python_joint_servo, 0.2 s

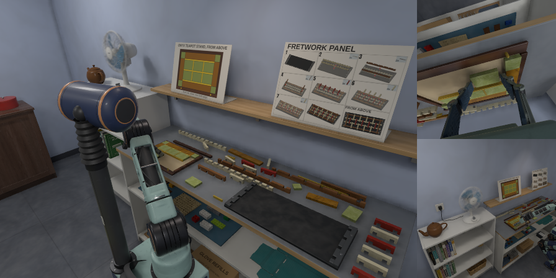R joints -71 42 2 66 -39 65 86, 382 582 28, 58 1 -81, -2 100 0, 76. Torso joints 118. Base. Camera -286 -521 694, 63 64 -43, 70 -72 -4
arm.servo_j([-1.233, 0.727, 0.039, 1.152, -0.683, 1.137, 1.500])
arm.gripper.move(0.076)
torso.move(0.118)
base.move(0.000, 0.000, 0.000)

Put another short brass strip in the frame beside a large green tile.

arm.servo_j([-1.208, 0.684, 0.044, 1.170, -0.671, 1.140, 1.463])
